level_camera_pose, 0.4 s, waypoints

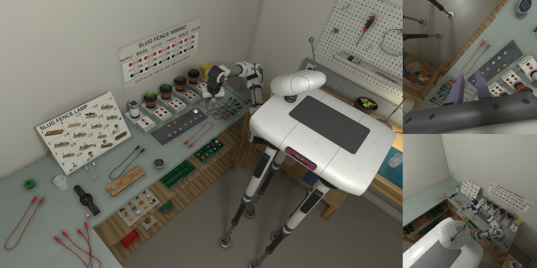R 135 993 1050, -2 100 7, -98 0 -19, 24. Base. Camera 2166, 7 76 65, 100 -9 0
R534748513498600507402500481024 B500500500

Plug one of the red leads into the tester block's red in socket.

R543761545503599513403500523024
